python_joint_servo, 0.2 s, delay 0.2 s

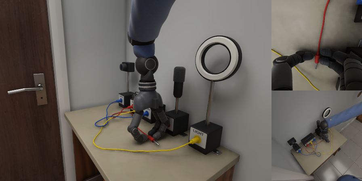R joints 101 18 -117 91 -72 8 163, 808 -69 3, 0 -10 -99, 100 -3 1, 17, tips 0 -20 158, 15 19 159, -15 18 160. Torso joints 710. Base. Camera 478 -466 304, 55 80 -23, 83 -56 2
arm.servo_j([1.767, 0.315, -2.048, 1.588, -1.250, 0.141, 2.849])
arm.gripper.move(0.017)
arm.move_thumb(0.000, -0.020, 0.158)
arm.move_index(0.015, 0.019, 0.159)
arm.move_middle(-0.015, 0.018, 0.160)
torso.move(0.710)
base.move(0.000, 0.000, 0.000)

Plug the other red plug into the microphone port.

arm.servo_j([1.766, 0.313, -2.049, 1.586, -1.252, 0.142, 2.849])
arm.gripper.move(0.005)
arm.move_thumb(0.000, -0.015, 0.159)
arm.move_index(0.015, 0.013, 0.160)
arm.move_middle(-0.015, 0.010, 0.160)
